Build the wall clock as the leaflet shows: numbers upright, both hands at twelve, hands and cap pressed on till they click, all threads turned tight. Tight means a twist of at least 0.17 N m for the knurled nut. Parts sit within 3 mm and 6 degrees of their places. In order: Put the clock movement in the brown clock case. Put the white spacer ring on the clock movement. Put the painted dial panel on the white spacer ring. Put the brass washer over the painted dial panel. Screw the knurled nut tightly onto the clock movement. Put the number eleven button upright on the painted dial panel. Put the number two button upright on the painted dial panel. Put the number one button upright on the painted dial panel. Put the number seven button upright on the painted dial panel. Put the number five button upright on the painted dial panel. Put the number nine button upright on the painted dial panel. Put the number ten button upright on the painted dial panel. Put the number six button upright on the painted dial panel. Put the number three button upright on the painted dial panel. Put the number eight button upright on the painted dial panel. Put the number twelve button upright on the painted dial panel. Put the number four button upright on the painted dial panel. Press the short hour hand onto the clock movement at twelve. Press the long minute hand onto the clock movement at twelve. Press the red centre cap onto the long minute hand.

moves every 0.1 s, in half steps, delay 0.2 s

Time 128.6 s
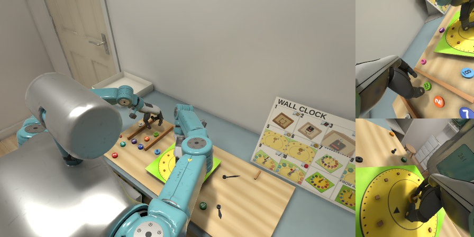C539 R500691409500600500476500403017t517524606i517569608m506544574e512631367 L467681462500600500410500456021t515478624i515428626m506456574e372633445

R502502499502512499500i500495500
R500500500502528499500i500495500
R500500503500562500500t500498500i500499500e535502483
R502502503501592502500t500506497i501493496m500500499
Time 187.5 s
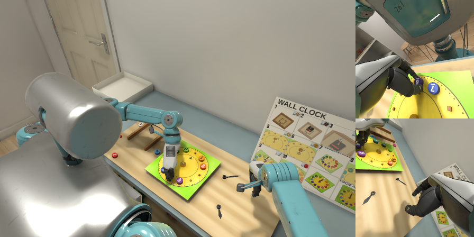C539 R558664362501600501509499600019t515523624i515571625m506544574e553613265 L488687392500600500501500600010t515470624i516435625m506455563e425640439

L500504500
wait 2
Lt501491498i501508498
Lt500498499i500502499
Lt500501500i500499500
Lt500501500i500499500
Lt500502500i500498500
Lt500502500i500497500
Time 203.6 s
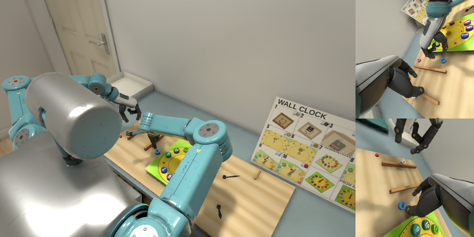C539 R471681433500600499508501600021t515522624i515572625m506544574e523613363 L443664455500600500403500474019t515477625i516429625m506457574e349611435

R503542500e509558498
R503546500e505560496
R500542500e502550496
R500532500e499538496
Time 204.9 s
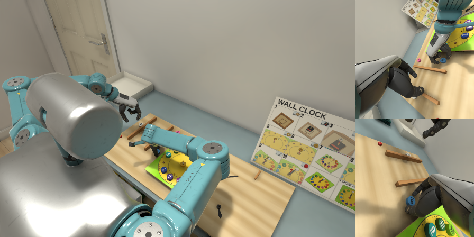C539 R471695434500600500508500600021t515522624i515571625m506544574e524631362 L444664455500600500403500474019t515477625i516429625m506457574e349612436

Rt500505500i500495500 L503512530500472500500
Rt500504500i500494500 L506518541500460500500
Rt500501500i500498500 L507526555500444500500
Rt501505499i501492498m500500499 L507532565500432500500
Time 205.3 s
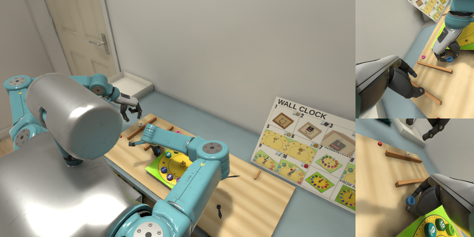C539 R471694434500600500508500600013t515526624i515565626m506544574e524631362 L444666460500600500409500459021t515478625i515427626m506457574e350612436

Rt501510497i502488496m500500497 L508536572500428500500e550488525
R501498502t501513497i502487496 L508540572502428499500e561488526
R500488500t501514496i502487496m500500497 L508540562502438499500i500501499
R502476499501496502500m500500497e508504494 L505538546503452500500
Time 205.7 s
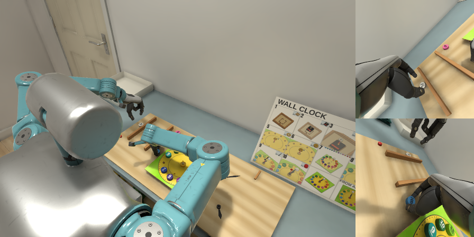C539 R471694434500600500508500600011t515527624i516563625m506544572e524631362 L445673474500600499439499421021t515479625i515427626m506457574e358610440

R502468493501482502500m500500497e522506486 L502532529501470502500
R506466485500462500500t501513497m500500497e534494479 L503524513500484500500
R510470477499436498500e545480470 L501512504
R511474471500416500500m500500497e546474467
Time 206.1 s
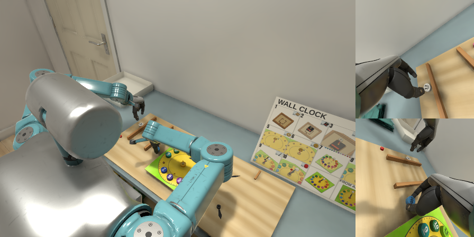C539 R471689433500600501498499600011t515528624i516563625m506544569e526631360 L446681482500600499465499406021t515479625i515428625m506457574e368610445

R512480470498412501500e538484471 L500500500
R514486472498416501500m500500497e524500479
R513490475498416501500
R512490473501414502500m500501498
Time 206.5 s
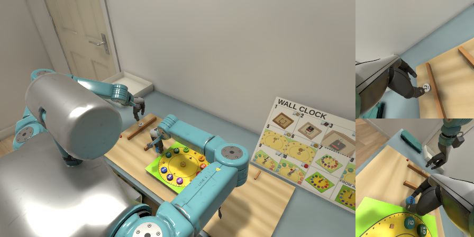C539 R474684427501600500444500583011t515528624i516563625m506544566e535627354 L447682482500600499467500406021t515479625i515428625m506457574e369610445

R510492470500412503500
R511496469498408501500
R511498469499404498500
R512500466499404498500e455498537
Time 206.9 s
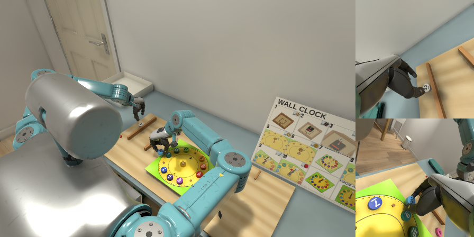C539 R477682421499600501406499533011t515528624i516563625m506545563e535631353 L447681482500600499467500406021t515479625i515428625m506457574e369610445

R511502469499412498500
R509504475499426498500e456488531
R507508482497446500500e464488525
R505510486499464498500
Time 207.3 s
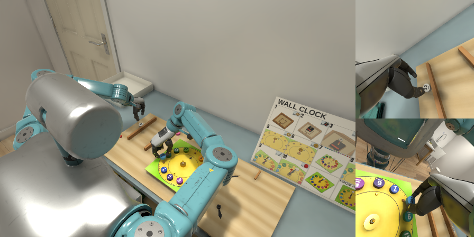C539 R479682414499600501405499469011t515528624i516563625m506545563e527633359 L447681483500600499467500406021t515479625i515428625m506457574e369610445

R504510492499480498500
L500500500
hold
hold
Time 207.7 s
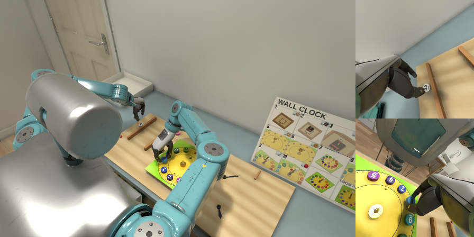C539 R480684412499600500415499447011t515528624i516563625m506545563e522632362 L447681482500600499467500406021t515479625i515428625m506457574e369610445

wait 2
R497502500500496500500
R494502499500488497500
R494504499500486497500
R494504499
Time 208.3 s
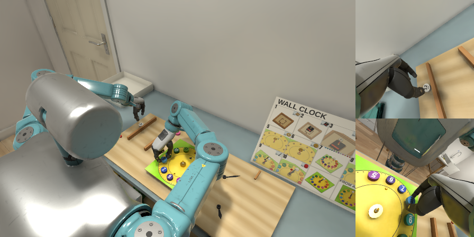C539 R480684412499600500416499446011t515528624i516563625m506545563e522632363 L447682482500600499467500406021t515479625i515428625m506457574e369610445

R499508498
R500510500
R500512500
R500512500
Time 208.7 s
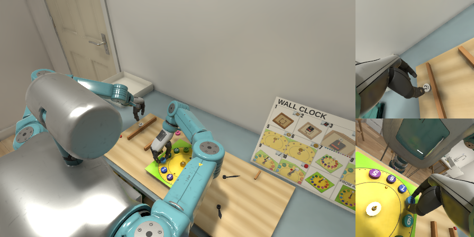C539 R479685412501600500419501441011t515528624i516563625m506545563e519632364 L447682483500600499467500406021t515479625i515428625m506457574e369610445

R500512500
R500512500
hold
R500500500
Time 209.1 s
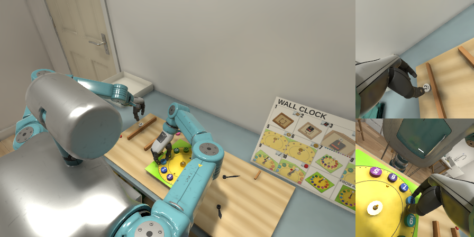C539 R479687412501600500419500441011t515527624i516563625m506545563e519633364 L447682482500600499467500406021t515479625i515428625m506457574e369610445

hold
hold
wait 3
L497514500
L496528498
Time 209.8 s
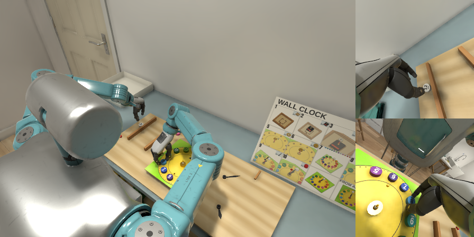C539 R479688412501600500419500441012t515527624i516563625m506545563e519633364 L447682482500600499467500406021t515479625i515428625m506457574e369610445

L495540496
L496546498e502528503
L499542498501500502500e502528503
L500532500
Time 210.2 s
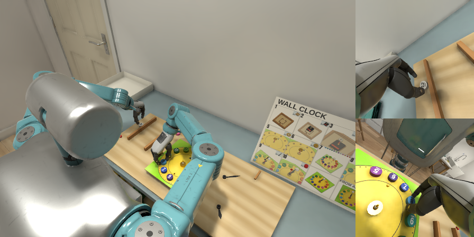C539 R479688412501600500419500441012t515527624i516563625m506545563e519633364 L446688482500600499466500406021t515479625i515428625m506457574e370612445

L500520500
L500512500
hold
hold
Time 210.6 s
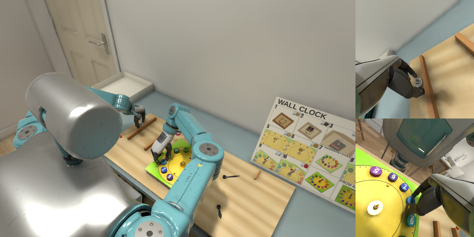C539 R479688412501600500419500441012t515527624i516563625m506545563e519633364 L446694482500600500467500406021t515479625i515428625m506457574e371617446

hold
Rt500507499i501494499 Lt500494499i500505500
Rt500499500i500499500 Li500510501
Ri500501500
Rt500499500i500502500 Lt500497500i500505500
Rt500499500i500503500 Lt501500500i501504499
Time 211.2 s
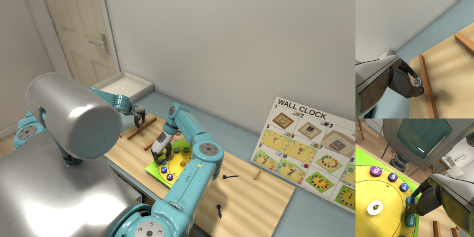C539 R479687412501600500419500441013t515526625i516563625m506545563e519633364 L446694482500600500467500406015t515475624i515432626m506457574e371617446

Rt500498500i500503500 Lt501494499i501508497m500500499
Rt500496500i500504500 Lt501489497i502512496m500500497
Rt500498500i500504500 Lt501486497i502513496
Ri500504500 Lm500500497
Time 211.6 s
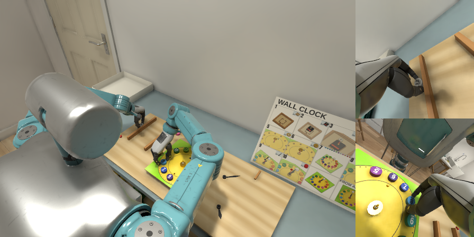C539 R479688412501600500419500441016t515524625i516565625m506545563e519633364 L446694482500600500467500406012t515474624i515437626m506457574e371617446

Lm500500497
Lm500500497
Lm500500497
hold
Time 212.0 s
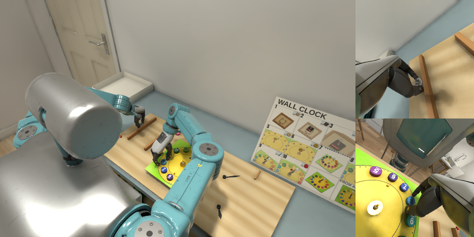C539 R479688412501600500419500441020t515522625i516569625m506545563e519633364 L446694482500600500467500406011t515473624i516438625m506456570e371617446

Lm500500497
R500498500i499500500
R500496500 Lm500500497
R500490500m500499503 L500494500
R502484499t500501500m500499506 L500484500
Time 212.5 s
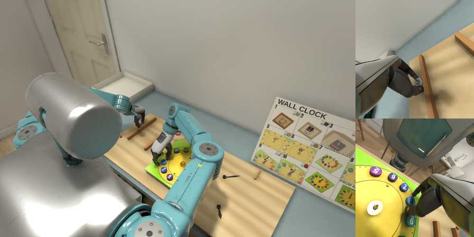C539 R479687412501600500419500441020t515522625i515570625m506545563e519633364 L446694482500600500467500406011t515473624i516438625m506456566e371617446

R509476495500506500500m500498507 L506472495500502500500m500499498
R521466488500518500500i500501500m500499506 L517460487500508500500
R539462475501532502500m500500505 L538456468500522500500
R559464462501548502500m500500502 L564460445500538500500e524478504
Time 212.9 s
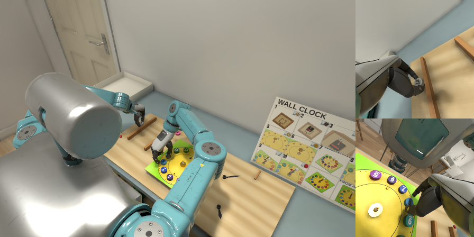C539 R480683411501600500417501444018t515523625i515570625m506543570e521632363 L447690481500600500465500406011t515473624i516438625m506456563e370616446

R579466452498564501500m500500502 L583468431500546500500e539476508
R596468441498578501500e613484378 L590476423500550500500e550480509
R604470435498586501500e604482354 L590484423499552498500e555486508
R606474431498588501500m500501501e584482344 L590490423499552498500e562488508
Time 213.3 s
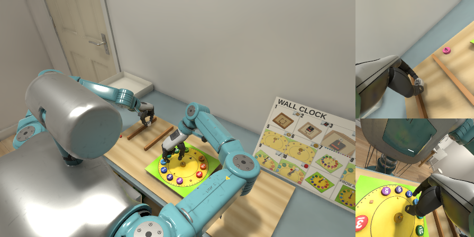C539 R494676403501600500402501481019t515523625i515571625m506543573e539630349 L461682469500600500441500419011t515473624i516438625m506455563e375612447

R607476432501588502500e562482341 L590492423500550500500e569490505
R609480431500590500500e540480340 L590494423500552500500e574492501
R610480430498590501500e520480346 L590498423499552498500e577494498
R609482431498590501500e504482355 L590500423499552498500e579496492
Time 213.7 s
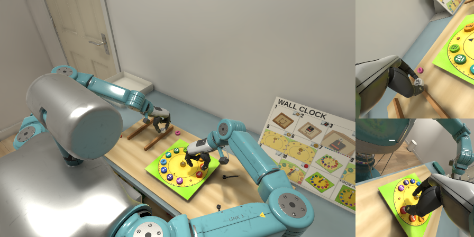C539 R517670388501600501410500544019t515523625i515571625m506543574e558626317 L480680453500600500415500447011t515473624i516438625m506455563e388609448

R610486433498590501500e490484366 L590504423499550498500e587502488
R610486433500590500500e479486377 L591506425499550498500e586504484
R599488439500582500500 L583508431499546498500
R581490448500568500500 L569510442499540498500
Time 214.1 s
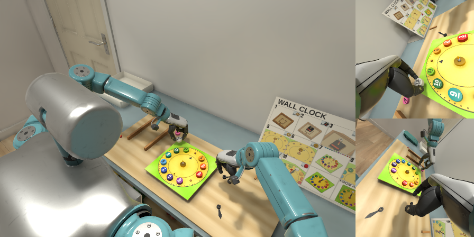C539 R540666374500600500457500590019t515523625i515571625m506544574e560622285 L499681436500600500402500483011t515473624i516438625m506455563e406608447

R561492461500550500500 L548512458499530498500
R542496475500534500500 L530512474500518500500
R525498486500520500500 L516508488502508499500
R511500494500510500500 L505506496
